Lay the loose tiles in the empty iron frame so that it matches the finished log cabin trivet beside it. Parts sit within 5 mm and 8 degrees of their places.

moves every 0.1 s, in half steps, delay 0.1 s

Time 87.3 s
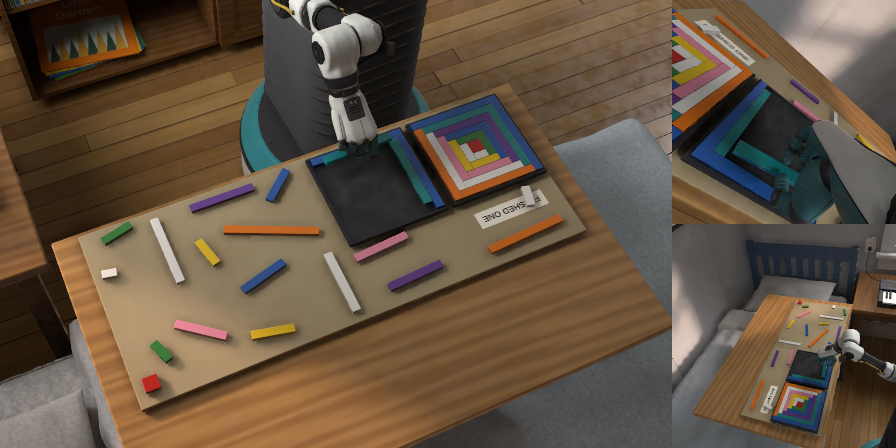C560 R529878514500600500543500410005t517532607i519559608m507545562r490543556l478542551e495863603

R501502502
hold
hold
hold
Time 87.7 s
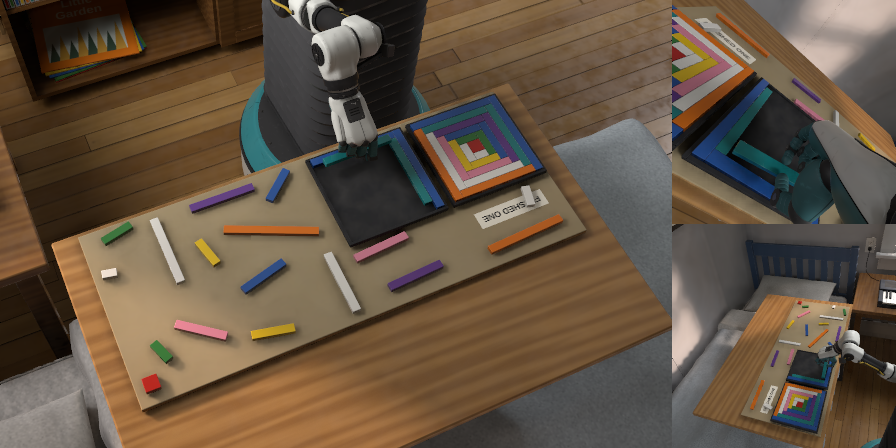C560 R529880514500600500543500410005t517532607i519559608m507545562r490543556l478542551e494863604

R501506502503504497500
R501518502504510493500
R500524502504508493500
R499520504501504496500
R501512504
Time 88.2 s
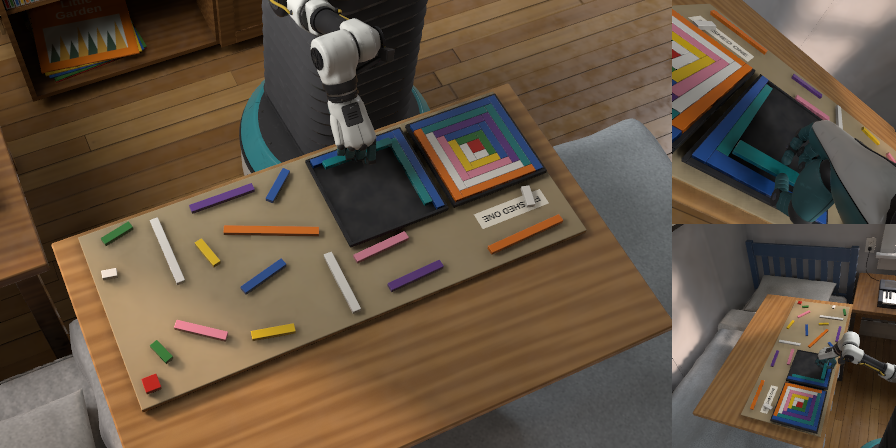C560 R529883514503600502539501408005t517532607i519559608m507545562r490543556l478542551e493863605

R500508506
R500502506
R500498508t501504498i500494497
Rt500501499i500498499
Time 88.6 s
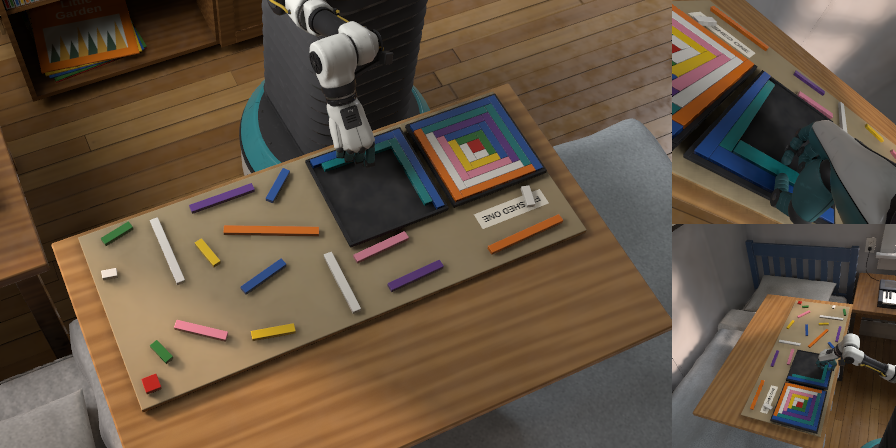C560 R529885515504600502539500408005t517532607i519559608m507545562r490543556l478542551e492864606

R501498504t500499500i500501500
Rt500496501i500503500
Rt500494501i500506500
Rt500495500i499507500m500499505r500498503l500498504
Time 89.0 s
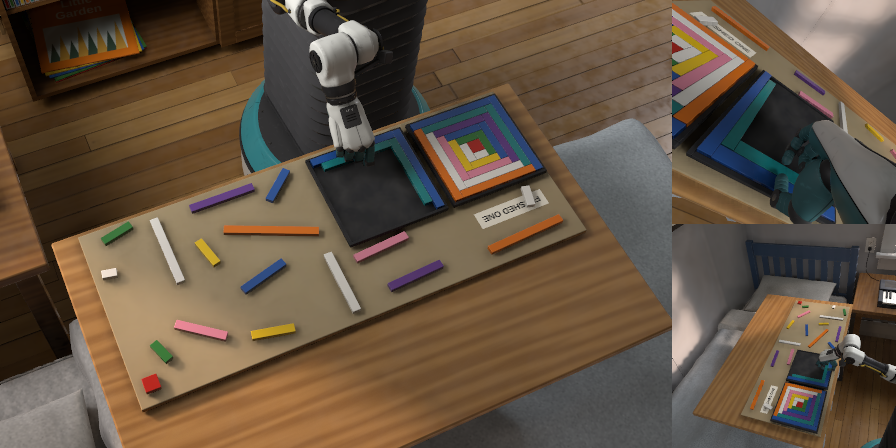C560 R529885515504600502539500408007t517531607i519560608m507545562r490543556l478542551e492864607

Rt500496499m500498507r500499503l500499503
Rm500498507r500498506l501498506
Rt500501500m500500506r500500504l501499504
Rm500500505r500500504l500500503
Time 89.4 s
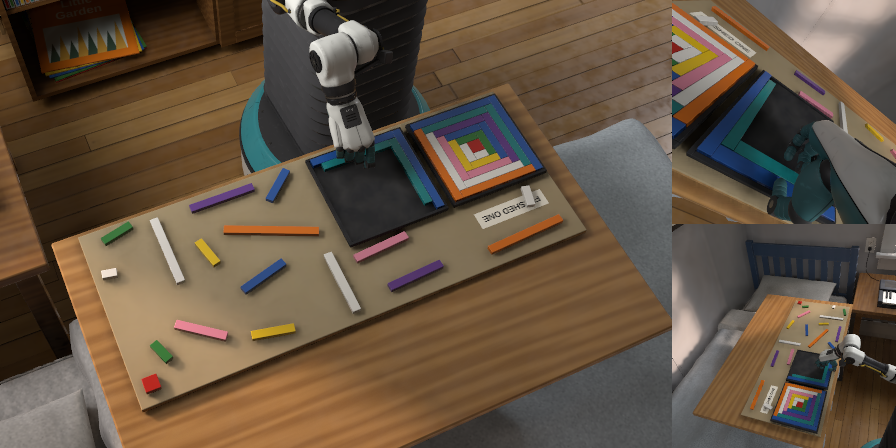C560 R529885515504600502539500408015t517526606i518567608m507543569r490541560l478540555e492864607

Rr500500502l500500502
Rr500500502
hold
Rr500499501l500500501
R500492502r500499501
R498484501r500499501
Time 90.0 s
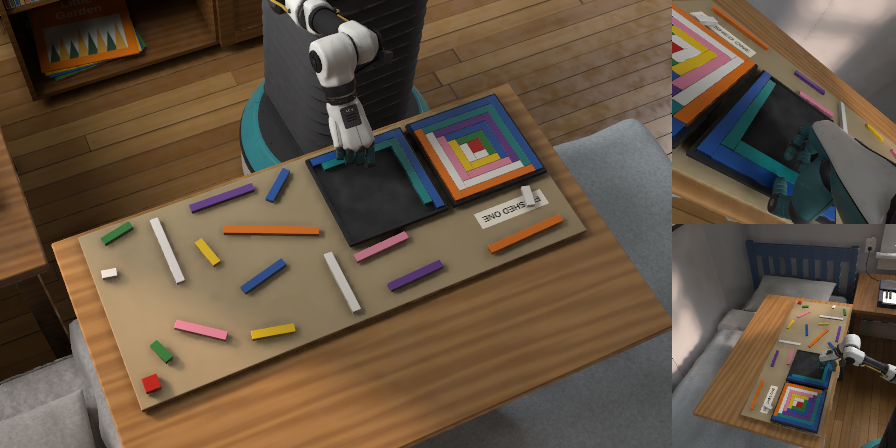C560 R529885515504600502539500408013t518527607i518567608m507543574r490541565l478539559e492864607

R483474494
R463466484
R433468473500498502500
R406476464
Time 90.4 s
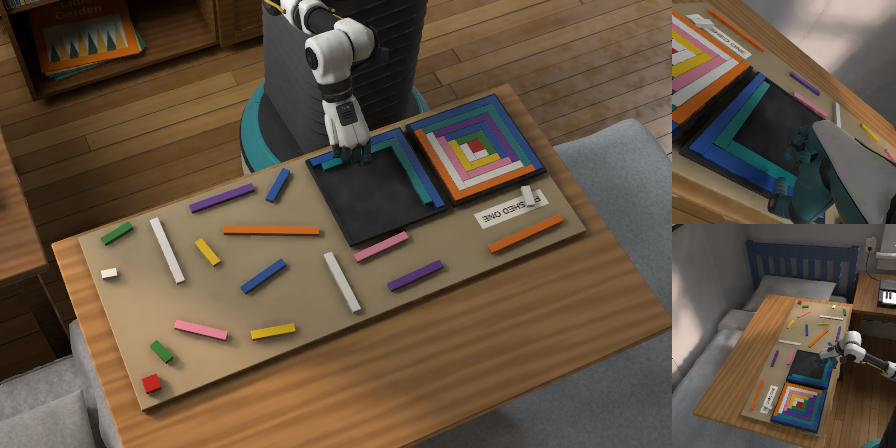C560 R526882514504600502539500408013t517527607i518567608m507543574r490540566l478539559e488863604

R387486457500498502500
R382490454500498502500
R384494454500498502500
R384496454498498501500
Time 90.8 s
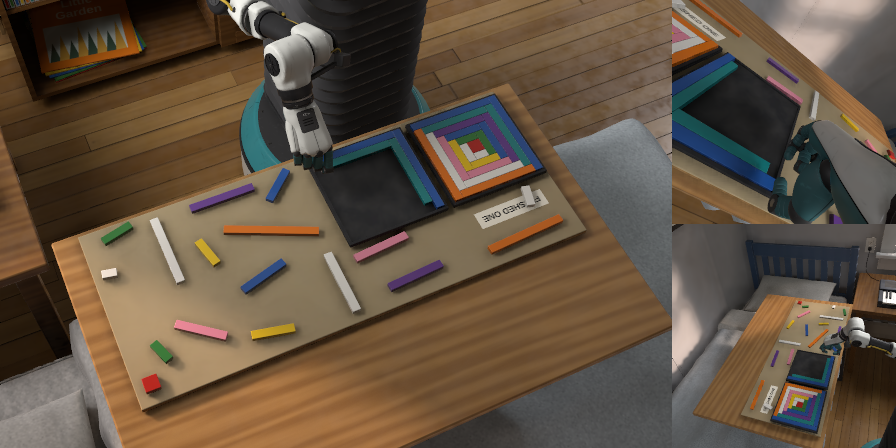C560 R506879506502600501540500408013t517527607i518567608m507543574r490540566l478539559e460856595

R384502454498498501500
R384510454498498501500
R388516455500498502500
R397518458
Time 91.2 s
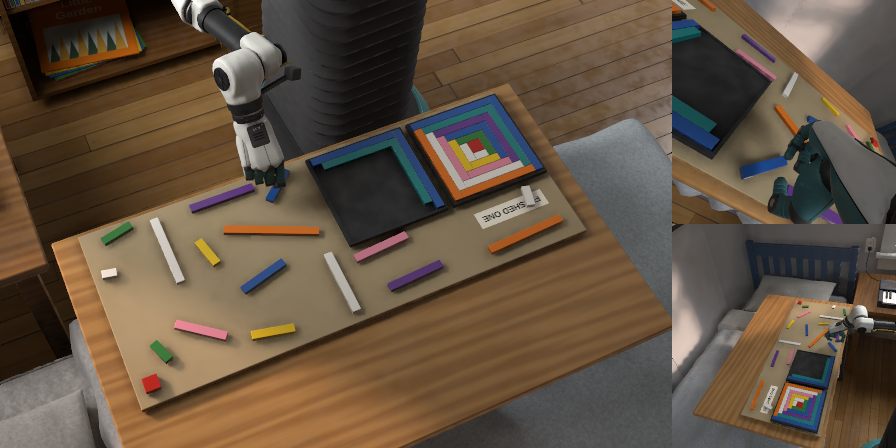C560 R483880497501600501542500409013t517527607i518567608m507543574r490540566l478539559e436838590

R420516467498498501500
R444512478
R466506487
hold
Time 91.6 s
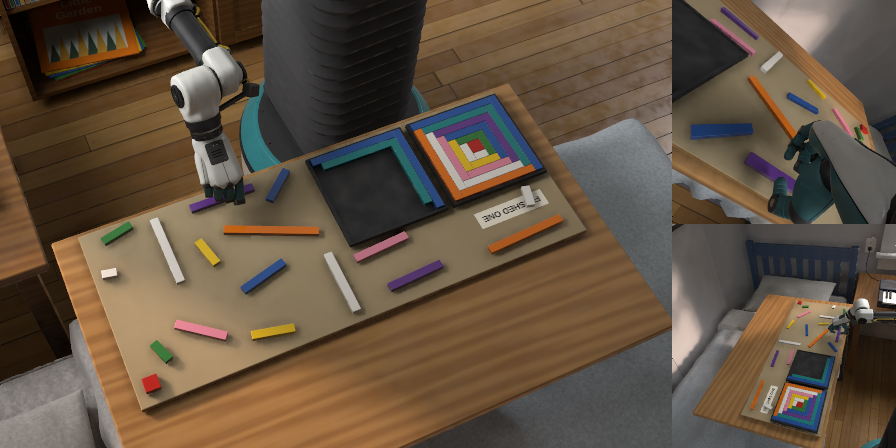C560 R466884490500600500543500410013t517527607i518567608m507543574r490540566l478539559e429828587

hold
hold
R501508502500500502500
R501518502
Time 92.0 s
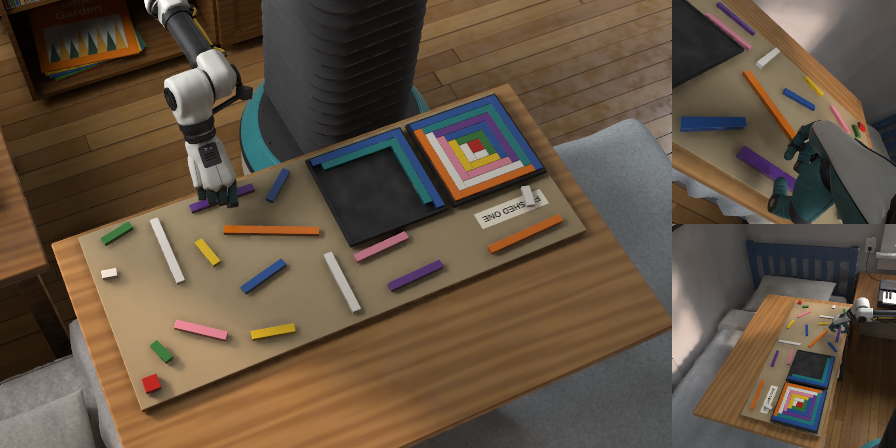C560 R464884489500600500543500410013t517527607i518567608m507543574r490540566l478539559e428828587

R503520503
R503514503
R501508502
hold
